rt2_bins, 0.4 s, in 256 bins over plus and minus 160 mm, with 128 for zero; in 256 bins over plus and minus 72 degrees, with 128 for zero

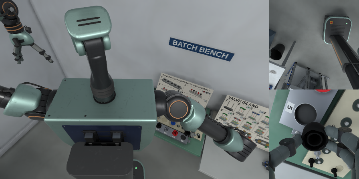R 238 -492 875, 0 0 -100, 100 4 0, 31, tips 0 -25 145, 12 23 146, -12 23 147. L 338 391 1446, 0 0 -100, 0 -100 0, 126, tips 0 75 145, 12 -74 147, -12 -74 147. Base. Camera -235 -92 1882, 66 0 -75, 0 -100 1

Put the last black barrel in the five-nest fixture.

0 116 144 116 128 128 128 222 128 128 128 128 128 128 128 128 128 128 128 128 128 128 128 0 128 128 128 128 128 128 128 128 128 128 128 128
